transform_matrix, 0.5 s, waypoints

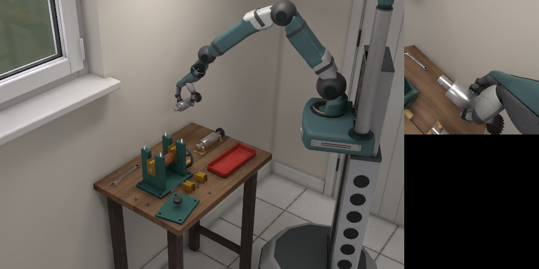R 645 -21 226, -13 20 -97, 93 -32 -19, 34, tips 15 22 124, 24 72 126, 6 72 126. Base. Camera 168 1896 1266, 18 -84 -52, -98 -21 0
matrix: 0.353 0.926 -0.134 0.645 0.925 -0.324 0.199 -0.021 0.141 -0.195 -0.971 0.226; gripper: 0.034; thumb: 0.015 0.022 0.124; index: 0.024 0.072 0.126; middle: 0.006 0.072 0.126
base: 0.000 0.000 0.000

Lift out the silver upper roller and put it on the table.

matrix: 0.337 0.940 -0.062 0.638 0.936 -0.327 0.128 -0.091 0.100 -0.101 -0.990 0.161; gripper: 0.019; thumb: 0.018 0.051 0.115; index: 0.022 0.053 0.121; middle: 0.005 0.055 0.119
